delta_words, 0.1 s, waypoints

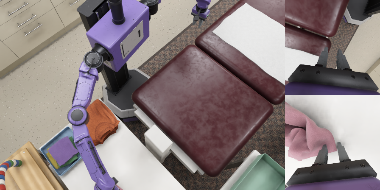R -202 1231 -1, 2 100 -3, -73 4 68, 33. L 312 1082 959, 1 100 0, -80 1 60, 30. Base. Camera 2024, -3 92 40, 100 4 0

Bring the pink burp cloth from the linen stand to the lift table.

R right 3 down 2 near 4 cw 1 close 14 L down 1 near 2 tipaway 0 B500500500
